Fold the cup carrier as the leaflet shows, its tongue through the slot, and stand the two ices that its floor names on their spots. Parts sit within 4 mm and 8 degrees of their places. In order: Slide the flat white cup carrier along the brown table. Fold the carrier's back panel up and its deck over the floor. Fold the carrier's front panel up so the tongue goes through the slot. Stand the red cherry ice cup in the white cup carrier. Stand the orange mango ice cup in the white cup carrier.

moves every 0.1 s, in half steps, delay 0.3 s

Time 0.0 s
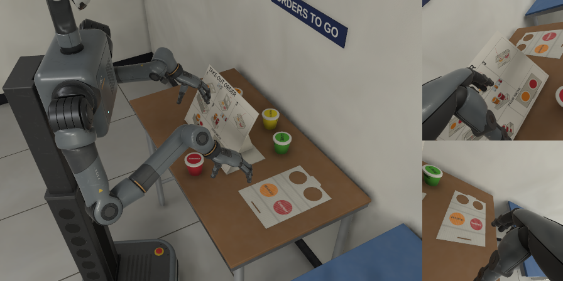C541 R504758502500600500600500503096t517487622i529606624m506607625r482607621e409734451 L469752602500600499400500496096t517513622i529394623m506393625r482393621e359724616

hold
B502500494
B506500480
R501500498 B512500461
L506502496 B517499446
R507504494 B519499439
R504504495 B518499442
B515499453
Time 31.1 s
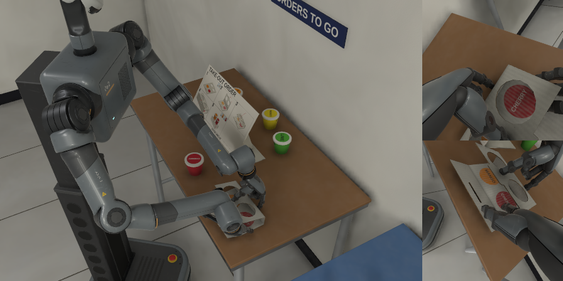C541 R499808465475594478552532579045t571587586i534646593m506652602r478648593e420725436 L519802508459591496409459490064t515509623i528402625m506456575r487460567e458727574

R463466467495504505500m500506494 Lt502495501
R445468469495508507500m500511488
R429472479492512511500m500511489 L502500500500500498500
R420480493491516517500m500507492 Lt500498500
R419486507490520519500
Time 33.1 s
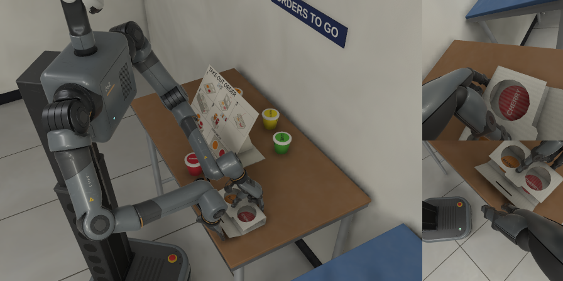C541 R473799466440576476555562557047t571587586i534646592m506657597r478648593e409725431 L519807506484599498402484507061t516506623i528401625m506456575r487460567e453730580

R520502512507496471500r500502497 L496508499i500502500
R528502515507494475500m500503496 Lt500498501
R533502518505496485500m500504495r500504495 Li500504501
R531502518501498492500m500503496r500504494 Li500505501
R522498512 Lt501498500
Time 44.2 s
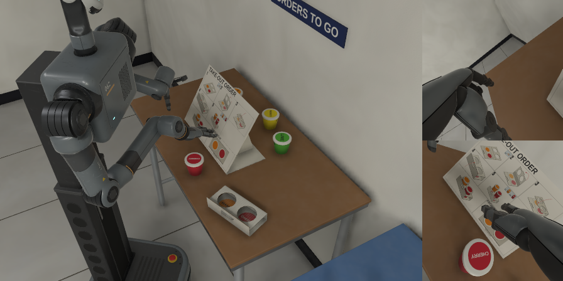C541 R467782563500600500567500574047t571587586i534646592m506657597r478645597e403738470 L432774633500600500550500414071t517513622i529395624m506456575r487460567e359701611

hold
L502502500
hold
hold
hold
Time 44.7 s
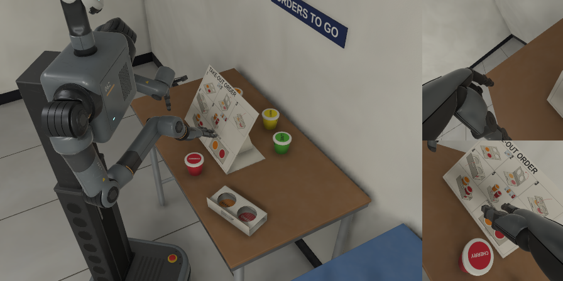C541 R467782563500600500567500574047t571587586i534646592m506657597r478645597e403738470 L432774633500600500551500414071t517513622i529395624m506456575r487460567e359702611

hold
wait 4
Rr500502497
Rt504492505i499496505m500498502r500501498
Rt504464523i498487515m500490511r502483514
Rt483432536i497472525m500471522r506435521
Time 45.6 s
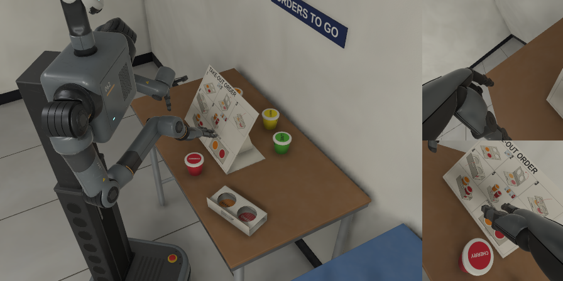C541 R467782562500600500567500574047t571587586i534646592m506657597r478645597e403738470 L433774633500600500551500414071t517513622i529395624m506456575r487460567e359702611

Rt450418530i497470523m500463521r509404491
Rt450436514m500468515r506422455
Rt463465500i498486507m500479506r502463454
Rt485484496m500489502
Rt492493498r500499493
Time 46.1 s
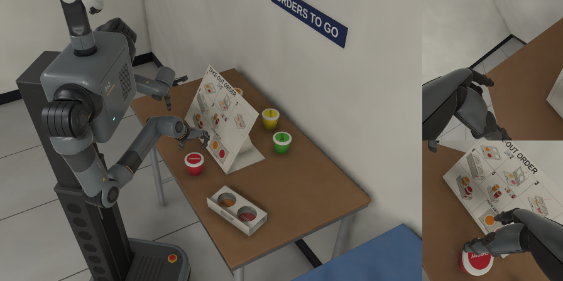C541 R467782562500600500567500574091t544512625i530616619m506623621r486558607e403738470 L433774633500600500551500414071t517513622i529395624m506456575r487460567e359702611

Rr500500495
hold
hold
hold
hold
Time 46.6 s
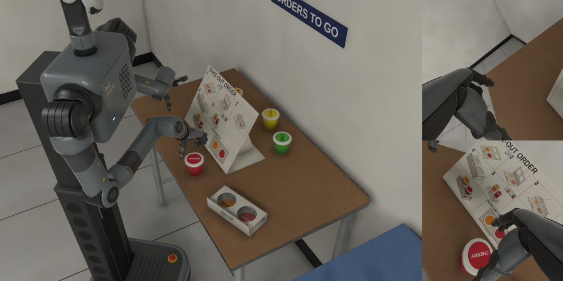C541 R467782562500600500567500574096t518487622i529606623m506607624r487540568e403738470 L433774633500600500551500414071t517513622i529395624m506456575r487460567e359702611

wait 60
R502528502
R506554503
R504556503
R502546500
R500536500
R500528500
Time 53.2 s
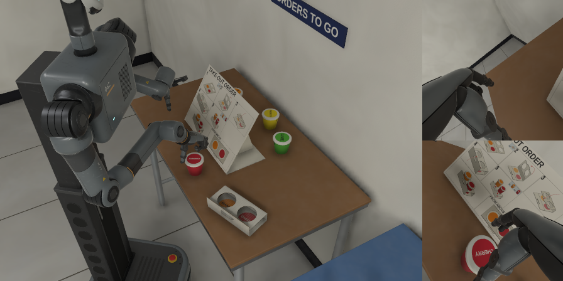C541 R468789563500600500567500574096t517487622i529606623m506607624r487540567e403738471 L433774633500600500551500414071t517513622i529395624m506456575r487460567e359702611

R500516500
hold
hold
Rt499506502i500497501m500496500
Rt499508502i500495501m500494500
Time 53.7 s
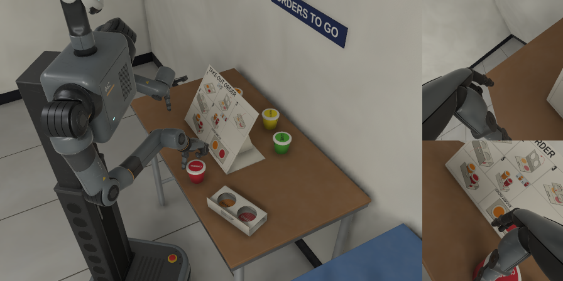C541 R468797563500600500567500574096t517486622i529606623m506607624r487540567e403738472 L433774633500600500551500414071t517513622i529395624m506456575r487460567e359702611

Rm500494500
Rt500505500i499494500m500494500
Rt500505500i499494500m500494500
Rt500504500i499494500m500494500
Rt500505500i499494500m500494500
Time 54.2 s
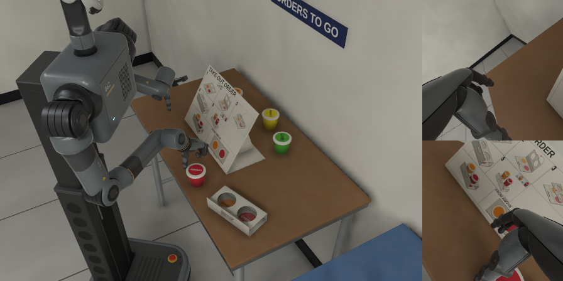C541 R468797563500600500567500574090t517494624i529601624m506601624r487540567e403738472 L433774633500600500551500414071t517513622i529395624m506456575r487460567e359702611

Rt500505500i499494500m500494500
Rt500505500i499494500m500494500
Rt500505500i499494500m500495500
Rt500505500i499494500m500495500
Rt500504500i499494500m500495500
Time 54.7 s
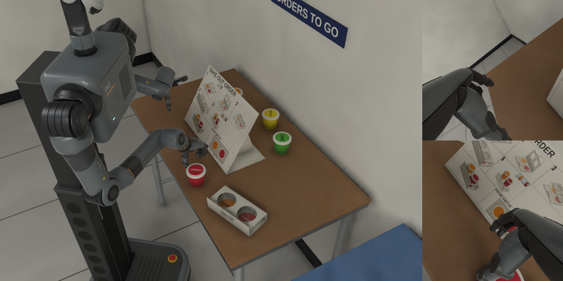C541 R468797563500600500567500574072t517502624i528590625m506591624r487540567e403738472 L433774633500600500551500414071t517513622i529395624m506456575r487460567e359702611

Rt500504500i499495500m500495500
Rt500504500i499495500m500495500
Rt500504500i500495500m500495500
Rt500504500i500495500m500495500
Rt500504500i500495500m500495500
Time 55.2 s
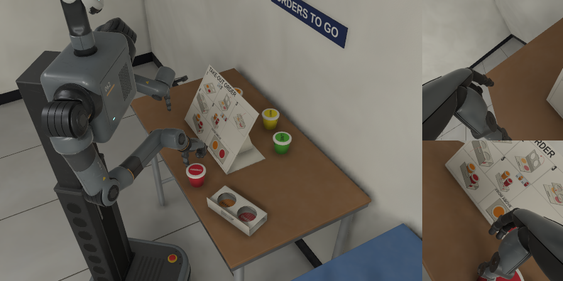C541 R468797563500600500567500574057t517508624i527581625m506583624r487540567e403738472 L433774633500600500551500414071t517513622i529395624m506456575r487460567e359702611

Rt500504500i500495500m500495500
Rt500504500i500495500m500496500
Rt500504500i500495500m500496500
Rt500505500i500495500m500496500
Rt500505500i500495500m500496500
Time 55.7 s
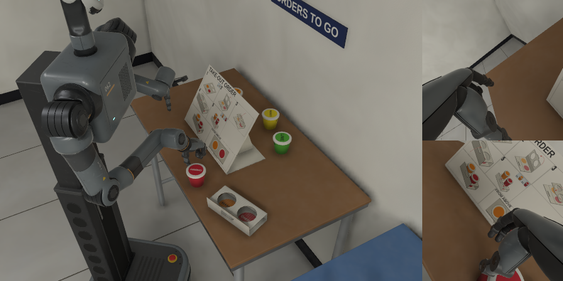C541 R468797563500600500567500574044t517514624i526573625m506576624r487540567e403738472 L433774633500600500551500414071t517513622i529395624m506456575r487460567e359702611

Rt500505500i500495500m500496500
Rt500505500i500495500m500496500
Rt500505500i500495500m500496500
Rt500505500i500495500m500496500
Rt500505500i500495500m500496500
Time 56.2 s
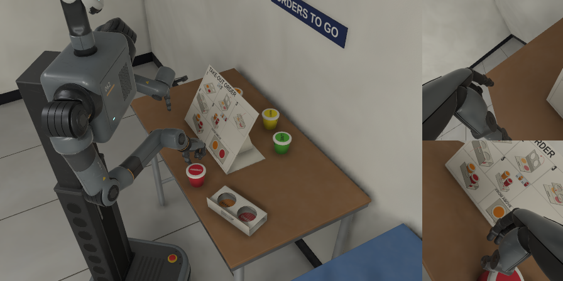C541 R468797563500600500567500574030t517521624i525566625m506569624r487540567e403738472 L433774633500600500551500414071t517513622i529395624m506456575r487460567e359702611

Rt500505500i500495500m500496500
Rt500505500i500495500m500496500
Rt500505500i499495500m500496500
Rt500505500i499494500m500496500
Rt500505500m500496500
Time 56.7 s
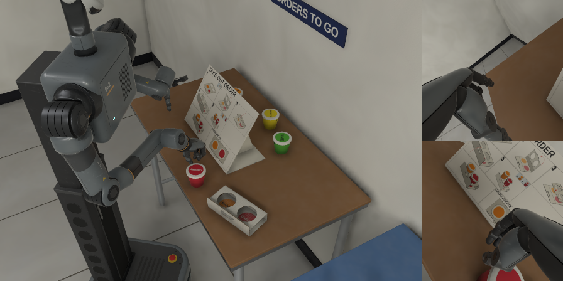C541 R468797563500600500567500574015t517529624i524558625m506563624r487540567e403738472 L433774633500600500551500414071t517513622i529395624m506456575r487460567e359702611

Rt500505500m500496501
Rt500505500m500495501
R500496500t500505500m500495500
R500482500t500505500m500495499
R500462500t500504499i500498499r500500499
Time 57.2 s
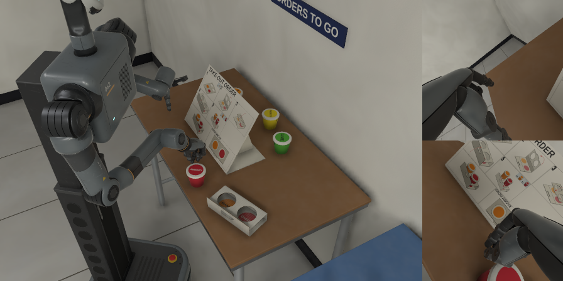C541 R468797563500600500567500574001t517536624i524551625m506557625r487540567e403738472 L433774633500600500551500414071t517513622i529395624m506456575r487460567e359702611

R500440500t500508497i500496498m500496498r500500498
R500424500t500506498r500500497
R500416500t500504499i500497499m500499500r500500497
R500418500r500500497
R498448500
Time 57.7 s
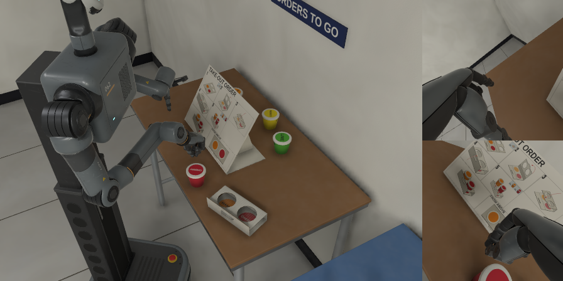C541 R468787563500600500567500574000t517541623i524552625m506551624r487540566e403738471 L433774633500600500551500414071t517513622i529395624m506456575r487460567e359702611

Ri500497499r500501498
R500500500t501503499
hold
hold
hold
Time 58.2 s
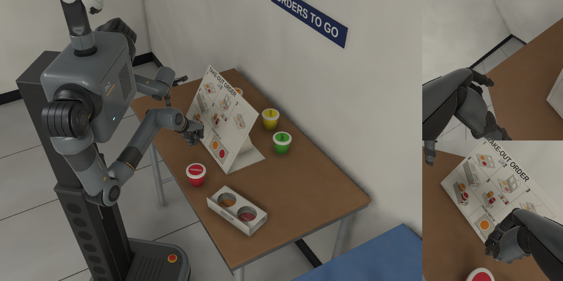C541 R468773563500600500567500574000t517541624i524552625m506551624r487541561e403738471 L433774633500600500551500414071t517513622i529395624m506456575r487460567e359702611

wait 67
R503508484i500498499
R504516470t500492502i501509503m500511503r500500501
R505520464t499468503i503532504m500533505r500500503
R505520462t500450499i504546500m500551501r500499505
R505520462t500457496i504536497m500539498
R505520464i502522495m500522496
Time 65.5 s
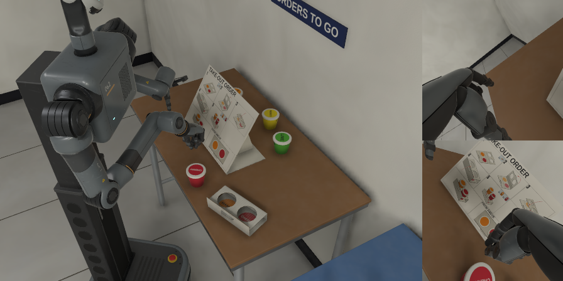C541 R468776559500600500567500574005t517536625i524558627m506557626r487541562e403738469 L433774633500600500551500414071t517513622i529395624m506456575r487460567e359702611

R506520467i501511497m500510497
R504518468
R502510480
R501504492
hold
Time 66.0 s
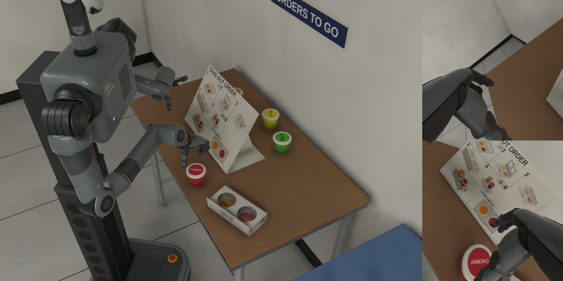C541 R470781549500600500567500574096t516488622i529605624m506606625r487540566e400738461 L433774633500600500551500414071t517513622i529395624m506456575r487460567e359702611

hold
hold
hold
hold
hold
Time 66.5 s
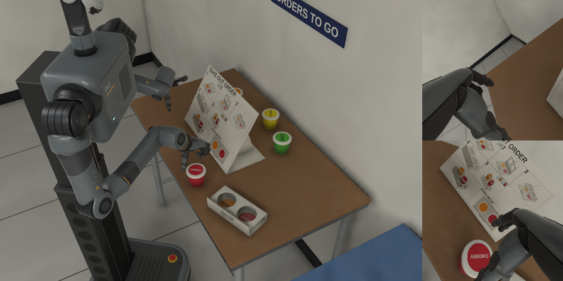C541 R470782547500600500567500574096t516487622i529606624m506607625r487540566e400738459 L433774633500600500551500414071t517513622i529395624m506456575r487460567e359702611

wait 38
R500528498
R502554498
R500556498
R500546498
R500538500
